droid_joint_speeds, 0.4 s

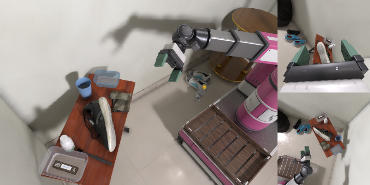R joints 33 98 112 96 67 -67 55, 711 -323 966, 83 47 -30, 51 -43 75, 94. Camera 1124 -20 1472, -41 -45 -80, -80 60 7

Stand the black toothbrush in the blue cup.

[-0.35, -0.02, 0.024, 0.025, -1.12, 0.68, -0.09, 0.18]
